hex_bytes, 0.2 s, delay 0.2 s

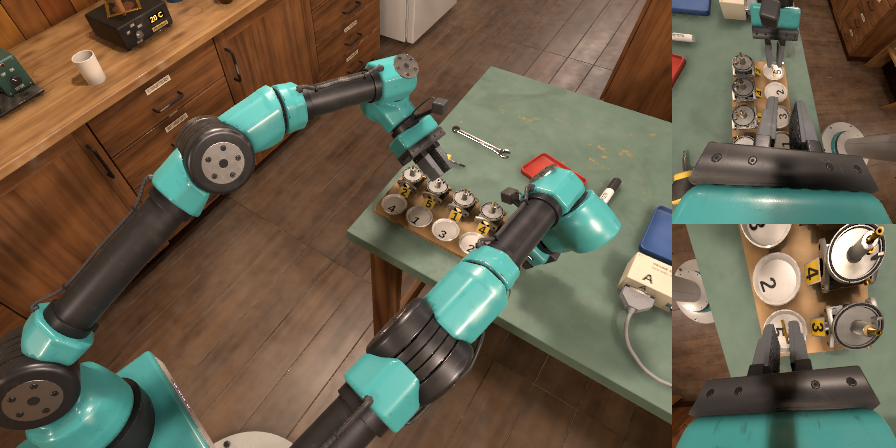R 289 786 494, -40 87 30, 61 1 79, 15. L 153 666 617, 56 50 -66, -76 0 -65, 18. Camera 1692, -7 80 59, 100 9 0

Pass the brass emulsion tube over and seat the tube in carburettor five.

7FB7FA86380F7DC807D91800800801800800800CF8
